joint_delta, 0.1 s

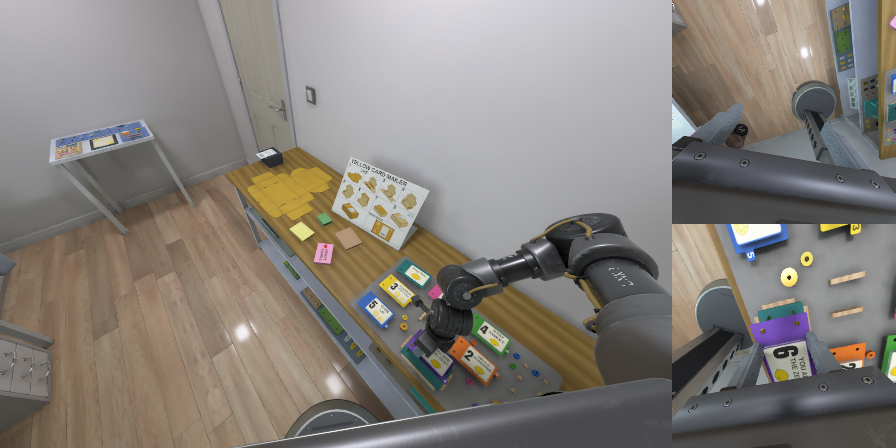R joints 69 45 -123 122 -54 -36 -54, 301 -296 90, 0 0 -100, 55 -84 0, 60. L joints -1 134 11 121 -71 42 134, 349 468 570, 0 0 -100, 0 -100 0, 110. Torso joints 921. Base. Head -7 46. Camera 130 -10 818, 69 -9 -72, -12 -99 0

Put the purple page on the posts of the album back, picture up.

R493499501491508499490498 B500500500
